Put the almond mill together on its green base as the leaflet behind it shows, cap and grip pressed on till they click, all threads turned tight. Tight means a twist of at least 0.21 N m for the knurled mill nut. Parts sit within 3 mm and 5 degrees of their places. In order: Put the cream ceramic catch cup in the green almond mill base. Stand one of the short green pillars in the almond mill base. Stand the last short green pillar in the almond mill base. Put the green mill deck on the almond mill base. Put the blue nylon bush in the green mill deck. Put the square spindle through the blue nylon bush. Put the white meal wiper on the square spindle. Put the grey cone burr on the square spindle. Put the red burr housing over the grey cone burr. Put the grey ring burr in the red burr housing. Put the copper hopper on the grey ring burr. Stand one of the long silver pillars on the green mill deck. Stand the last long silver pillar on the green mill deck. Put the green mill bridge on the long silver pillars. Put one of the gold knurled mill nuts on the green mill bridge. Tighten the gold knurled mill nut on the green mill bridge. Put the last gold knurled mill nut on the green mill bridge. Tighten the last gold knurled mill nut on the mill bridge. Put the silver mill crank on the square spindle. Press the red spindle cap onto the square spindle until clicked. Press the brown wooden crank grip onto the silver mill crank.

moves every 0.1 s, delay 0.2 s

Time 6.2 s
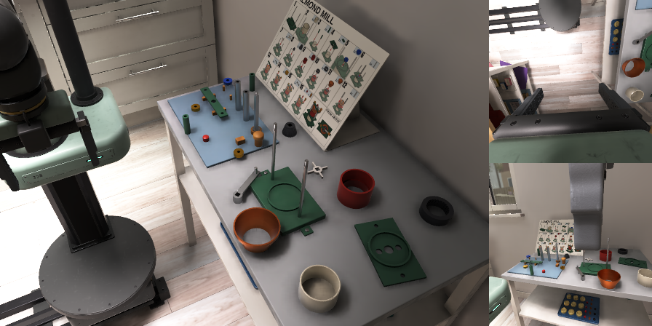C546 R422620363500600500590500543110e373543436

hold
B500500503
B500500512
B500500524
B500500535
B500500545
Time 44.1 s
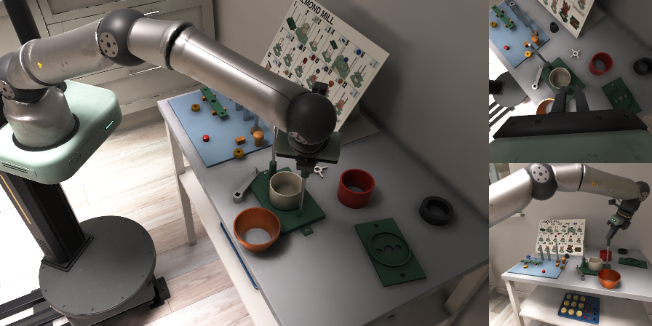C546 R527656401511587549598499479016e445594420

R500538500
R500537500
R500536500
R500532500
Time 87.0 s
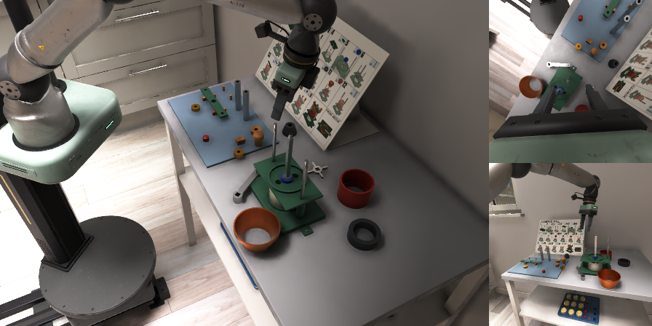C546 R517643432479598507533500595070e440576443

R511522504500468503500
R512524504500468504500
R512523503499468504500
R513523503499468503500
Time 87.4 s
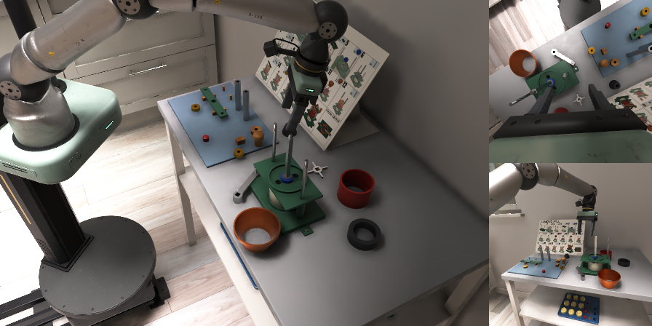C546 R521653433473596496483500599070e448585445

R513523503498467503500
R513524502498467503500
R513523504498468503500
R514523503497468502500
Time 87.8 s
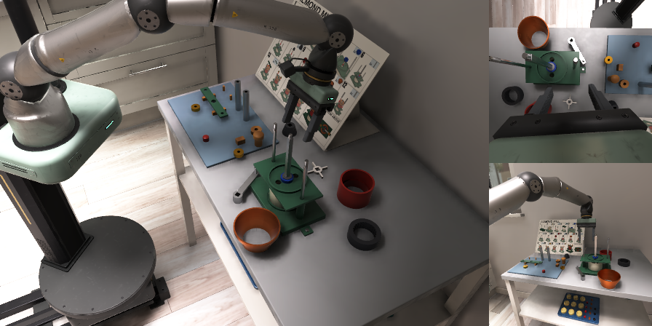C546 R527663435475595480437500578070e453594449

R514523503497468501500
R515523503497468501500
R515523504496468501500
R515523505496468501500
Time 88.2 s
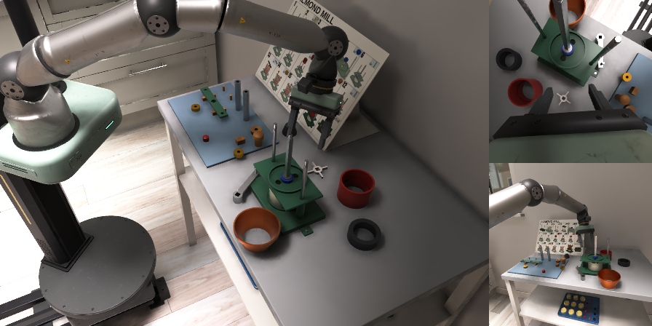C546 R533674436486593466408500538070e454597453

R515522504496468500500
R515522504496469499500
R515522505497471499500
R511519504498478499500
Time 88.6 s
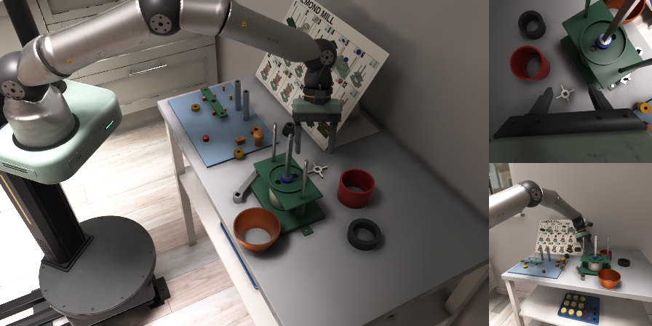C546 R540684438504590457401500490070e454597455

R507516502499486499500
R503511501499493500500
R501508500500498500500
hold
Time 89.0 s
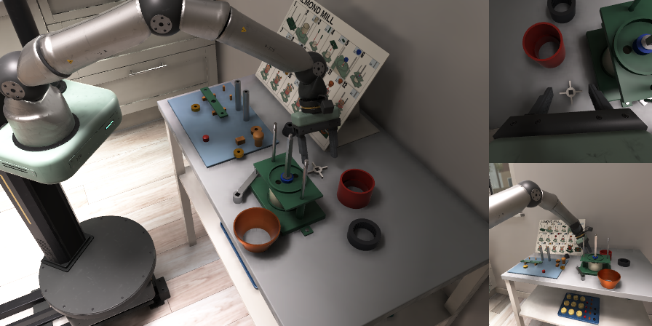C546 R544691439515589457406500466070e455598455

R500501500
hold
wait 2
R500504500
R500509500
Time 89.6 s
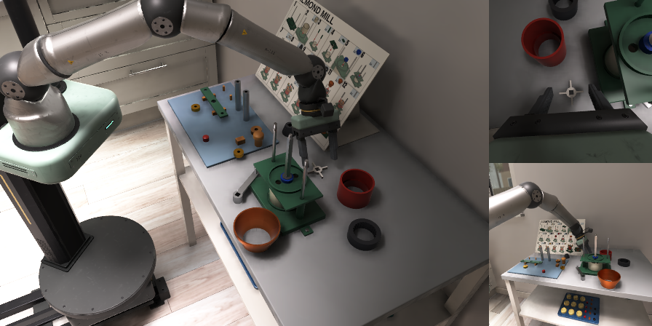C546 R544692439515589457406500466070e455598455

R500515500
R500517500
R500514500
R500507500
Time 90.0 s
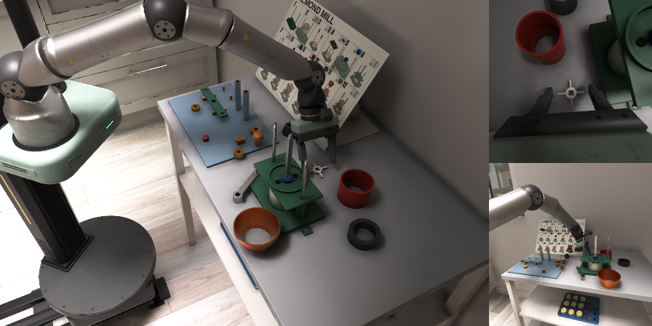C546 R544698439515589457406500466070e456601455

R500503500
hold
hold
R500500500500500499460
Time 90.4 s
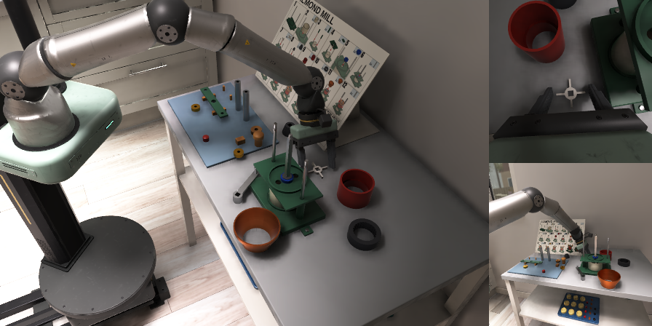C546 R544700439515589457406500466070e457603455

R500500500500500499460
R500500501500500500460
R500500501500500500490
R500500500500500500490
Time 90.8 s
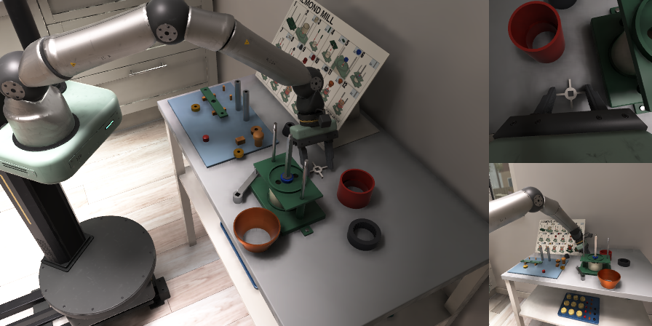C546 R544700439516589457406501466057e457602456

R499500500500500500490
R500500500
hold
R500500500
hold
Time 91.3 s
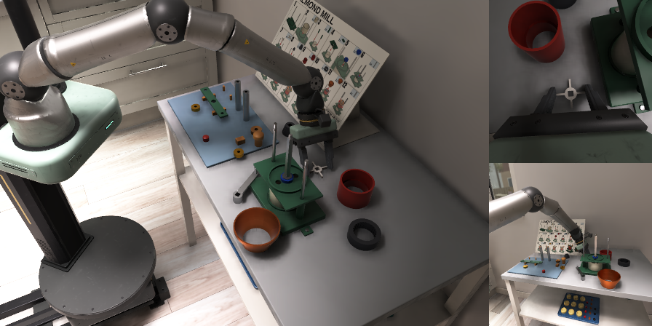C546 R544700439516589457406501466057e457602456

hold
R499495499500501500500
R498488498500503500500
R495474495500508500500
R492460491500513501500
